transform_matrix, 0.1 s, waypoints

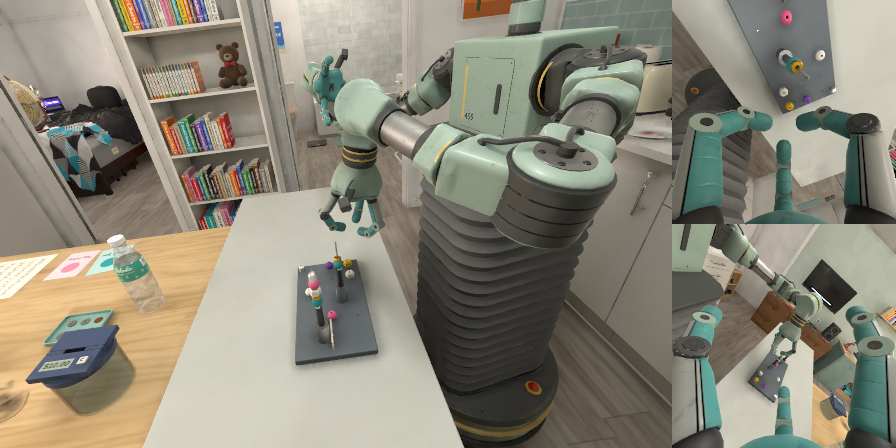R 397 -148 377, -10 99 -7, 98 11 13, 142, tips 0 -82 147, 71 41 147, -71 41 147. L 479 140 160, 11 -15 -98, 99 0 11, 30, tips 0 23 132, 20 -11 133, -20 -12 132. Base. Camera 611 660 492, -16 -85 -51, -96 25 -11
right matrix: -0.140 0.985 -0.103 0.397 0.054 0.111 0.992 -0.148 0.989 0.133 -0.069 0.377; gripper: 0.142; thumb: 0.000 -0.082 0.147; index: 0.071 0.041 0.147; middle: -0.071 0.041 0.147
left matrix: 0.019 0.994 0.108 0.479 0.989 -0.003 -0.150 0.140 -0.149 0.110 -0.983 0.160; gripper: 0.030; thumb: 0.000 0.023 0.132; index: 0.020 -0.011 0.133; middle: -0.020 -0.012 0.132
base: 0.000 0.000 0.000

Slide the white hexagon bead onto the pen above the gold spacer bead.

right matrix: -0.141 0.985 -0.103 0.397 0.055 0.111 0.992 -0.149 0.989 0.134 -0.069 0.377
left matrix: 0.478 0.866 0.149 0.472 0.876 -0.458 -0.149 0.131 -0.061 0.202 -0.978 0.144
